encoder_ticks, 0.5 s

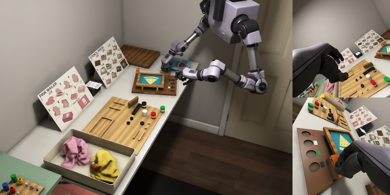R joints -43 38 103 37 -22 -6, 230 -433 98, -1 0 -100, 98 21 -1, 22, tips 15 28 124, 22 65 125, 5 65 125, -12 42 57, -28 40 51. L joints -9 30 136 64 -57 -25, 434 181 411, 35 -41 -84, -54 65 -54, 40, tips 15 -19 124, 23 -74 126, 5 -74 125, -11 -40 66, -27 -38 59. Torso joints 763. Base. Camera 1238 1595 1450, -30 -75 -59, -93 37 1
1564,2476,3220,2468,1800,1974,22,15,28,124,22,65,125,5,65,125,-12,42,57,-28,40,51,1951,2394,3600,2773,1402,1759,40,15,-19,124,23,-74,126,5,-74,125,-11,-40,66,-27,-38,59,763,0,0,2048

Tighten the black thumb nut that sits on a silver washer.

1606,2282,3186,1803,1616,2817,7,16,42,120,21,58,123,5,60,123,-12,43,56,-27,40,51,1951,2394,3600,2772,1402,1759,40,15,-20,124,23,-74,126,5,-74,125,-12,-40,66,-27,-38,59,763,0,0,2048
